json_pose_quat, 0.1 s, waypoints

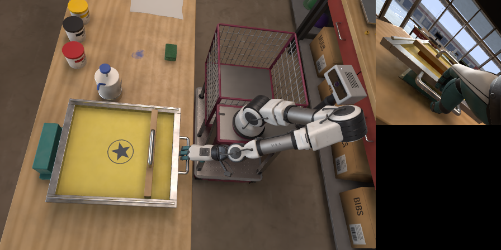R 516 -429 1008, -14 -31 -94, 0 -95 31, 37, tips 15 20 125, 21 72 125, 4 72 125, -13 71 122. Camera 857 -573 2120, -41 11 -91, -3 99 13
{"arm": {"position": [0.516, -0.429, 1.008], "rotation": [0.157, 0.985, -0.010, -0.070], "gripper": 0.037, "thumb": [0.015, 0.020, 0.125], "index": [0.021, 0.072, 0.125], "middle": [0.004, 0.072, 0.125], "ring": [-0.013, 0.071, 0.122]}}

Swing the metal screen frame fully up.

{"arm": {"position": [0.516, -0.433, 0.994], "rotation": [0.156, 0.985, -0.009, -0.069], "gripper": 0.023, "thumb": [0.015, 0.028, 0.125], "index": [0.021, 0.064, 0.125], "middle": [0.004, 0.064, 0.125], "ring": [-0.013, 0.061, 0.122]}}
